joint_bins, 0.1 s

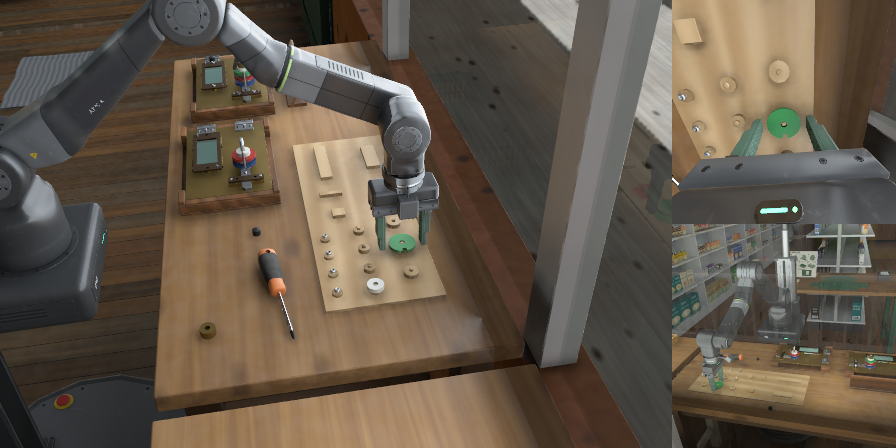R joints 5 62 53 0 65 -95, 716 -128 21, 0 0 -100, 100 -1 0, 62. Torso joints 503. Base. Camera 479 -1080 815, 10 79 -61, 99 -16 -4

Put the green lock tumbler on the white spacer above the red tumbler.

128 128 128 128 128 128 100 128 128 128 128
